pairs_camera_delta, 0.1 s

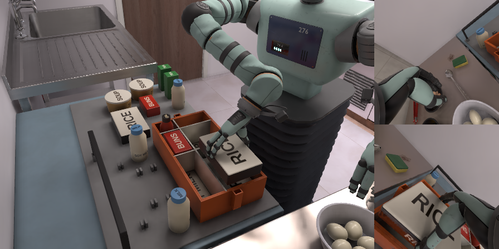R 113 72 781, -3 84 55, -90 21 -37, 81, tips 13 -18 99, 18 95 101, 3 95 102. L 317 111 529, -1 81 59, 71 -41 58, 19, tips 13 -23 105, 18 -55 105, 3 -56 105. Base. Camera 649, 0 -81 -59

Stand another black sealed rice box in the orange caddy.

R: position x=+0 y=+9 z=+7 rotation rx=-0.8 ry=+0.1 rz=-0.2 thumb thumb_x=+0 thumb_y=+26 thumb_z=+6 index index_x=-1 index_y=-21 index_z=+5 middle middle_x=+0 middle_y=-10 middle_z=+1 | L: position x=+0 y=+0 z=+0 grip=+1 thumb thumb_x=+0 thumb_y=+0 thumb_z=+0 index index_x=+0 index_y=+0 index_z=+0 middle middle_x=+0 middle_y=+0 middle_z=+0 | base forward=+0 left=+0 turn_left=+0.0
